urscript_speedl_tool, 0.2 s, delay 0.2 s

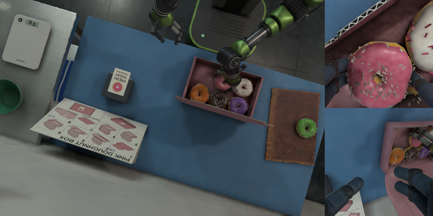R 30 1145 317, 28 83 -48, 93 -37 -10, 43, tips 0 -30 145, 12 29 147, -12 30 146. L 298 1352 173, -4 100 -3, 57 0 -82, 75, tips 0 47 146, 12 -45 147, -12 -46 147. Base. Camera 1377, 0 100 3, 100 0 0

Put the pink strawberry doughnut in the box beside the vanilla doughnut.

speedl(in_tool([0.000, 0.000, 0.000, 0.00, 0.00, 0.00]), a=5) # right
rq_move(169) # right
set_thumb([0.000, 0.000, 0.000]) # right
set_index([0.000, 0.000, 0.000]) # right
set_middle([0.000, 0.000, 0.000]) # right
speedl(in_tool([0.000, 0.000, 0.000, 0.00, 0.00, 0.00]), a=5) # left
rq_move(58) # left
set_thumb([0.000, 0.010, 0.000]) # left
set_index([0.000, -0.011, 0.001]) # left
set_middle([0.000, -0.005, 0.000]) # left
set_base([0.000, 0.000, 0.00])
